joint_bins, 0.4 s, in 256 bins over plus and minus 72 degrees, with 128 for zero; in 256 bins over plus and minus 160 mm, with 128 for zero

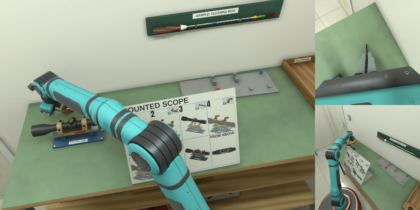R joints -42 23 77 1 55 148, 746 616 908, 30 29 -91, 93 -32 21, 4. Base. Camera -147 204 1757, 70 -6 -72, -15 -99 -7

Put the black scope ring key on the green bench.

127 131 125 119 142 133 44 128 128 128
